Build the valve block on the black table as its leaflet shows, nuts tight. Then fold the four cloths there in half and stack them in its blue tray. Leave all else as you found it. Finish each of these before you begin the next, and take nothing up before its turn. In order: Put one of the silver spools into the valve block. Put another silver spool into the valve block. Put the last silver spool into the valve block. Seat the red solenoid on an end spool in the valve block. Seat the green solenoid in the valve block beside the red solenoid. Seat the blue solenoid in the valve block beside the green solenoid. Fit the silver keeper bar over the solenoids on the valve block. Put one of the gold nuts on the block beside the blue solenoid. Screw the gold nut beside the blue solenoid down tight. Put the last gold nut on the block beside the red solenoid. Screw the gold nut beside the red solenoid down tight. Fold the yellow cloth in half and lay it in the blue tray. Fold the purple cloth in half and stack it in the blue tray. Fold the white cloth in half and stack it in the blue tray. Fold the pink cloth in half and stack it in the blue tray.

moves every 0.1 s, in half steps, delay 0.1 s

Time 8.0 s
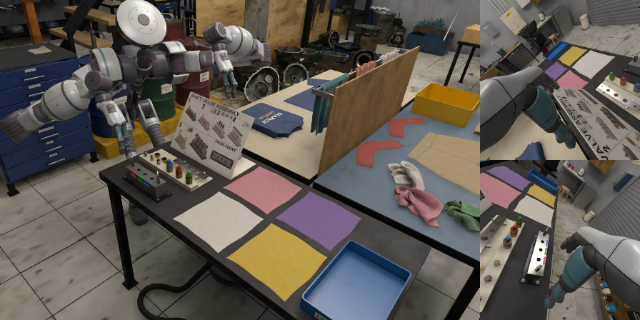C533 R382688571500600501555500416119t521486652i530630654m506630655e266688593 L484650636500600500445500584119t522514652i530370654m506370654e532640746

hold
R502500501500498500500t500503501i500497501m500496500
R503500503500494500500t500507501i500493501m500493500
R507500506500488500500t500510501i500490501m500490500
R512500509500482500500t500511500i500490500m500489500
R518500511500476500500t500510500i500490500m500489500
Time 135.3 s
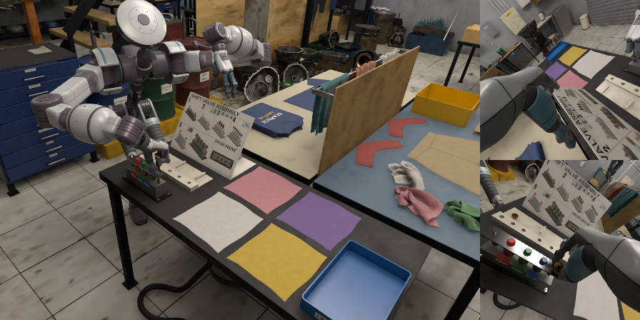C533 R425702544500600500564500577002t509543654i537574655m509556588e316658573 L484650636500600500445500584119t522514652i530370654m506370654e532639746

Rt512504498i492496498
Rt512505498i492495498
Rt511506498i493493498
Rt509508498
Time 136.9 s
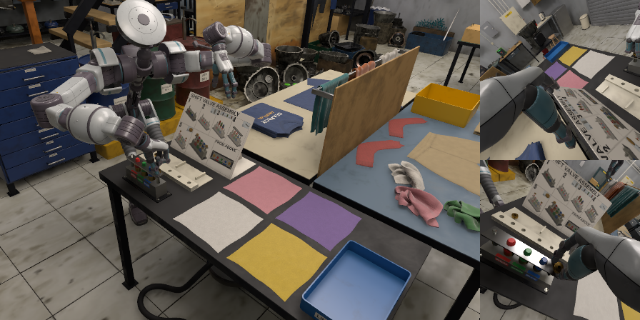C533 R425702544500600500564500577000t506546653i540571655m509556588e315658573 L484650636500600500445500584119t522514652i530370654m506370654e532639746

Rt508503500i495495498
Rt509502500i494496498
Rt511502499i493496498
Rt512503499i492496498
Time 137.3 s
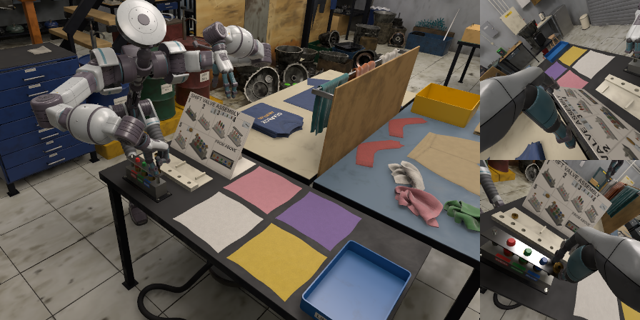C533 R425702544500600500564500577002t509543653i536574655m509556588e315658573 L484650636500600500445500584119t522514652i530370654m506370654e532639746

Rt513504498i492495497
Rt512506498i492494498
Rt511508498
hold
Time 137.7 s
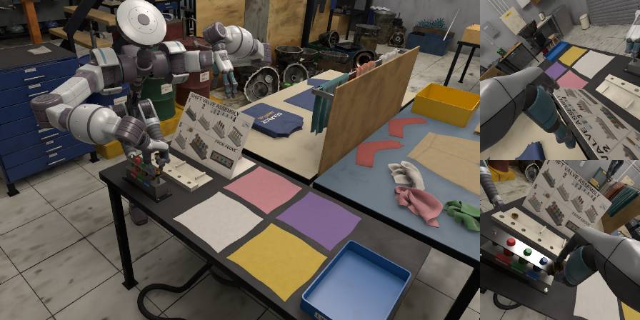C533 R425702544500600500564500577010t519538654i525579656m509556588e315658573 L484650636500600500445500584119t522514652i530370654m506370654e532639746

Rt504498500i499501500
Rt502495499i499504499
Rt499495499i501504499
Rt491498500i507501500
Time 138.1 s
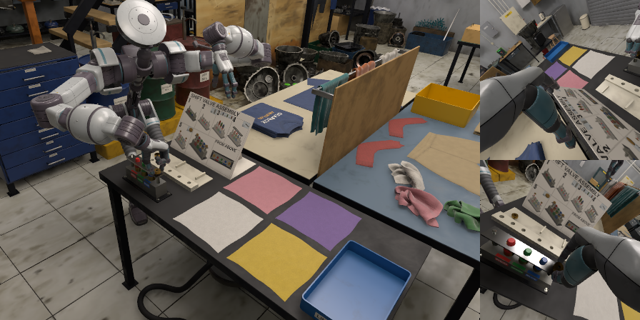C533 R425702544500600500564500577014t524535653i523582655m509556588e315658573 L484650636500600500445500584119t522514652i530370654m506370654e532639746

Rt484503500i514497500
Rt482509500i516492500
Rt487510500i511491500
Rt496510500i503491499
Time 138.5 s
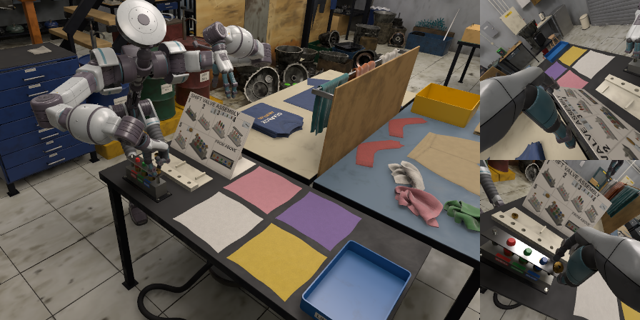C533 R425702544500600500564500577008t506538653i539578655m509556588e315658573 L484650636500600500445500584119t522514652i530370654m506370654e532639746

Rt505509499i497491498
Rt508509499i495491498
Rt508505500i495494499
R500500500t508504500
